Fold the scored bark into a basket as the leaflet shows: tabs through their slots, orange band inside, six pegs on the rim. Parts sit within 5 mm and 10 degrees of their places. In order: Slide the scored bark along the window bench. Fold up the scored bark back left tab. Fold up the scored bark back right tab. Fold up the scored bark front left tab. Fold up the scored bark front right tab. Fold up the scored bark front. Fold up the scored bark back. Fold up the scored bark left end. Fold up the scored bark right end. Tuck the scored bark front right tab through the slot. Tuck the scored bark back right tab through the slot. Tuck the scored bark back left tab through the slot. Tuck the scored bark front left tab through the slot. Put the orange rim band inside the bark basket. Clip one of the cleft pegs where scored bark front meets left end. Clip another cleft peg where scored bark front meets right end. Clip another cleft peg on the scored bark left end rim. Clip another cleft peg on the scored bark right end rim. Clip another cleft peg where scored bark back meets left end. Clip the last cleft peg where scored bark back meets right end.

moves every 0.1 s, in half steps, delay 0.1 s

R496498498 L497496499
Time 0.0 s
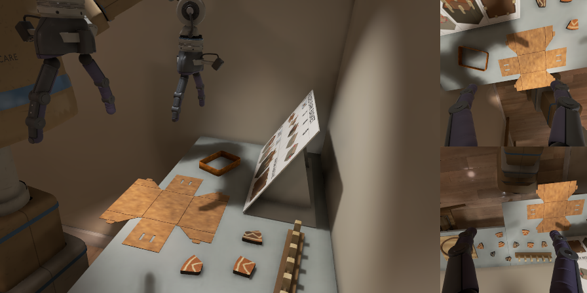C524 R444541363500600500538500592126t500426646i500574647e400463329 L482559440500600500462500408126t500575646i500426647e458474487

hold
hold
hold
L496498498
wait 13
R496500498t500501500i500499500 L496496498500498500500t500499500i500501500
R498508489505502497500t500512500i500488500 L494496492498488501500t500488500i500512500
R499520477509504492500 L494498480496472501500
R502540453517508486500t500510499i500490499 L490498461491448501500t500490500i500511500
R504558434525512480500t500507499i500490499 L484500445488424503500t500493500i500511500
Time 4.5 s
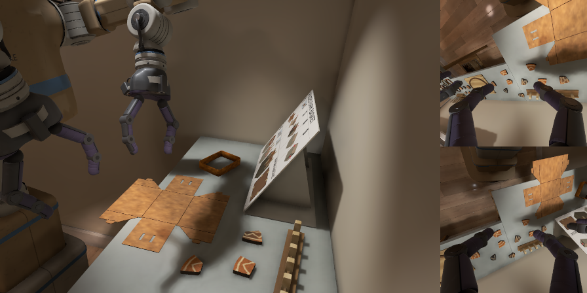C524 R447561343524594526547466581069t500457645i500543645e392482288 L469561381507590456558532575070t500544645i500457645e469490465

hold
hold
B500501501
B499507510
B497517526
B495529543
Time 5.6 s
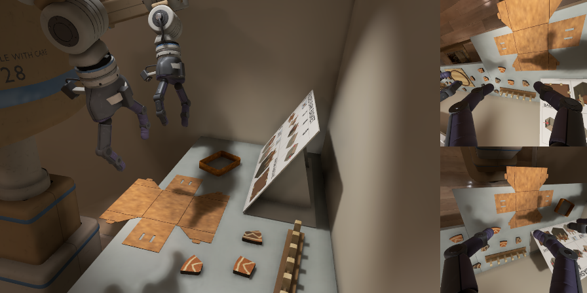C524 R462561387517594531527466590069t500457645i500543645e424482322 L475561428517589459539533586070t500544645i500457645e454490513

B497517525
hold
hold
hold
hold
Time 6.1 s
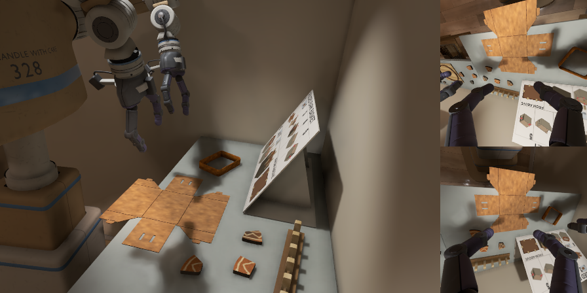C524 R464561398515594532521466591069t500457645i500543645e428482329 L474561440519590460533532589070t500544645i500457645e450490521

hold
hold
hold
hold
R497500499 L497500499
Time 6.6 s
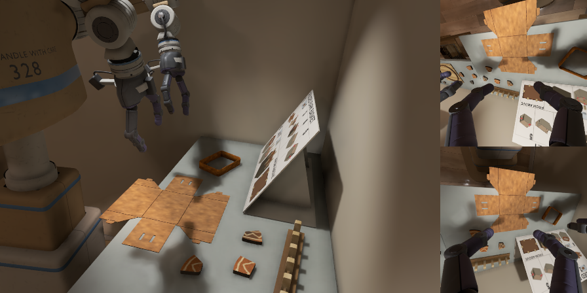C524 R464561398515594532521466592069t500457645i500543645e428482329 L474561441519590460534532588070t500544645i500457645e450490521

R497508499e508528497 L497508499e506526498
R498520501e514554495 L498520501e509550499
R498530501e514566495 L498532501e510562500
R497542499e515572497 L498542501e511568498
R497546499e513570498 L497546499e511568498
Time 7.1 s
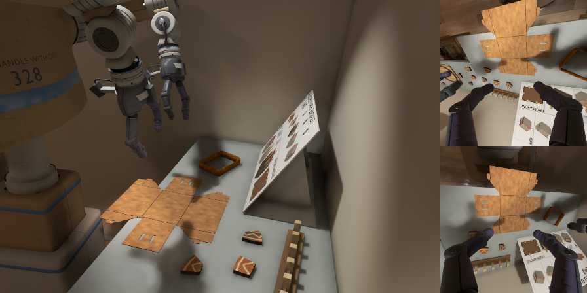C524 R464567398515594532521466591069t500457645i500543645e431495328 L474567441519590460534533588070t500544645i500457645e452502521

R498542501e510562500 L496542501e508560497
R498536501e508556502 L496536501e505552497
R496536501e508556502 L497536499e505552497
R496538501e508556502 L498538501e505554497
R498534501e508552502 L498534501e505550497
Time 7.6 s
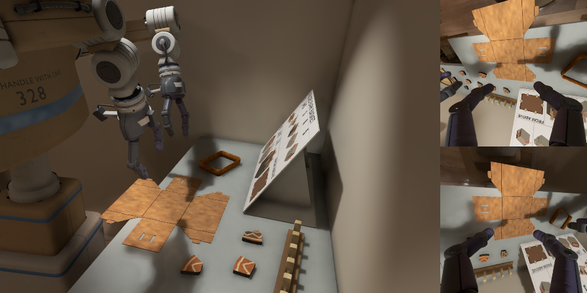C524 R464578398515594532521466592069t500457645i500543645e433509327 L474578441519590460534533588070t500544645i500457645e453515521

R498528501e507544503 L497530499e505544497
R498528501e506542501 L497528499e505542497
R497532499e506546501 L496530501e505544497
R497534499e507552503 L498534501e505548497
R496538501e508556502 L498538501e505554497
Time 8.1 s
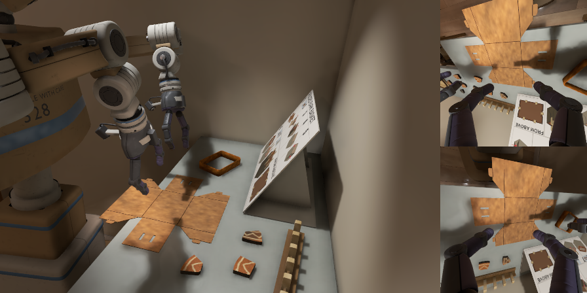C524 R464587398515594532521466592069t500457645i500543645e434521327 L474587441519590460534532588070t500544645i500457645e454527521

R497536502e508552502 L497536499e507552495
R498528501e507546503 L497528499e505542497
R497528499e507550503 L498530501e505546497
R497528499e508554504 L497530499e505550494
R498520501e508544504 L497520499e505542494
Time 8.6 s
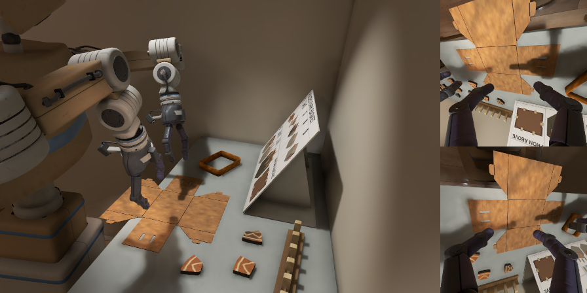C524 R464597398515594532521466592069t500457645i500543645e436535327 L474597441519590460534533588070t500544645i500457645e456540520

Re506526505 Le505522494
hold
hold
hold
hold
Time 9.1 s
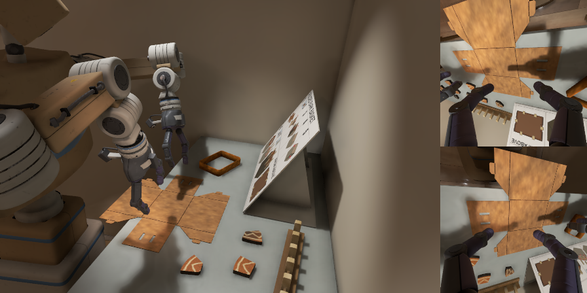C524 R464600398515594532521466592069t500457645i500543645e437541328 L474600440519590460534532588070t500544645i500457645e457546519

R497508499 L500506500
R497518499e499504498 L502518499e501506502
R497536499e497500495 L502534499e500502507
R499548498e495502493 L497546499e497502509
R499552498e498506494 L494552499e500508507
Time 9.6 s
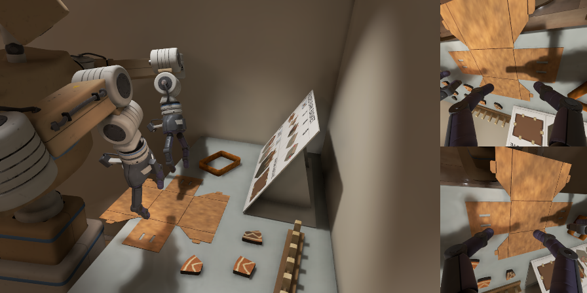C524 R464606398515594531521466592069t500457645i500543645e436542327 L474606440519590460534532588070t500544645i500457645e456546520

R497546499e501508497 L496548501e501512504
R497534499 L497538499e502514499
R499522498 L497524499
R503512498 L506510498
R513506494 L514506493
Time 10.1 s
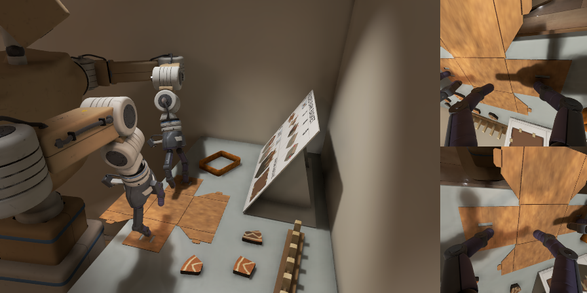C524 R464616398515594531521466592068t500458644i500543645e436544326 L474616440520590460534532589069t500543645i500457645e457548520

R528506488t500498501 L531506486
R540504484t500497501 L541504479
R542504483 L540504480t500502500
R536504485t500496501 L532504483
R520502491 L516500489t500502501
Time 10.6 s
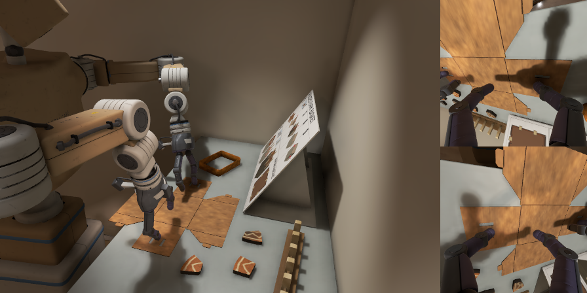C524 R473616394514594531522467592067t500459644i500543645e437544327 L483616436520590461533531589069t500542644i500457645e458548515

R508498497t500495501 L505496494
R502488499501500497500t500495501 L501484497t500502501
R502476499t500500497i500494492 L502474499499500498500t500498497i500506492
R508466497498502497500t500509492i500488485e499470506 L507466500500498493500t500491492i500512486
R517466493493504493500t500513486i500489487e501460516 L513466498500496490500t500488486i500511487
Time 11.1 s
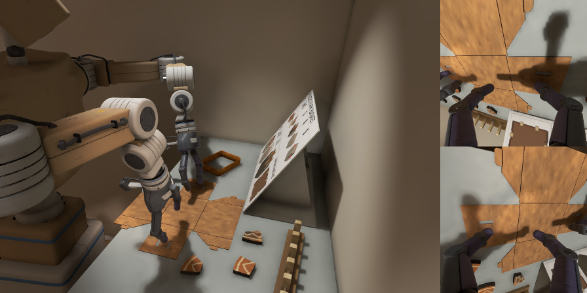C524 R476613393515594531522467592064t500457643i500538641e436541327 L486613435520590461534531589064t500542643i500462641e458546514

R530470491489506488500t500511489i500490493e502458520 L525470497503492486500t500490489i500510493
R543474488485510486500t500507493i500491498 L538476498505488479500t500493493i500510497
R549476483481510484500i500487499 L545478495506486477500i500513500
R549480483481510484500t500503499i500488499e508464543 L545482495506486477500t500497499i500512500
R547492484481510484500t500505500i500495500e508470543 L543492495505488475500t500495500i500505500
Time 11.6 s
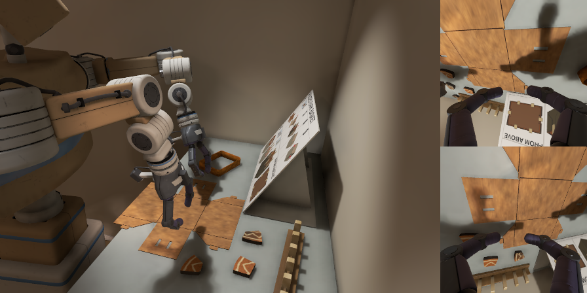C524 R485606389526595519524475594035t500471630i500523631e437533333 L495606435536587466530524592035t500529630i500477631e458542510

R547504484481510484500t500511500i500496500 L541504496505488475500t500491500i500504499
R546520485484510484500t500502499i500497499 L541518496506488477500t500498499i500503498
R544530487484510484500t500505497i500489495 L539528497507488478500t500495497i500511495
R541534486485510486500t500503500i500499500 L538532496505488479500t500497500i500501500
R540534487485508486500 L537534497504488481500t500496501i500498502
